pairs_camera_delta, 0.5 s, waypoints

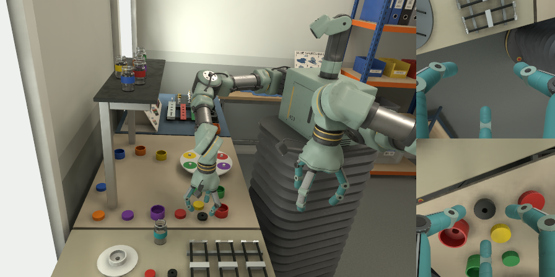R -16 230 1047, -7 89 45, -70 -37 61, 62, tips 0 -39 146, 34 19 147, -34 20 146. L 245 137 735, -7 89 45, -34 -44 83, 85, tips 0 50 147, 44 -25 147, -44 -25 147. Base. Camera 1539, 7 -89 -44

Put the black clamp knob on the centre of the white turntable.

R: position x=-1 y=+13 z=-2 rotation rx=-0.5 ry=-0.3 rz=+0.0 grip=-7 thumb thumb_x=+0 thumb_y=+4 thumb_z=+0 index index_x=-5 index_y=-2 index_z=+0 middle middle_x=+4 middle_y=-2 middle_z=+0 | L: position x=+0 y=+0 z=+0 grip=+1 thumb thumb_x=+0 thumb_y=+0 thumb_z=-1 index index_x=+0 index_y=-1 index_z=+0 middle middle_x=+0 middle_y=+0 middle_z=+0 | base forward=+0 left=+0 turn_left=+0.0
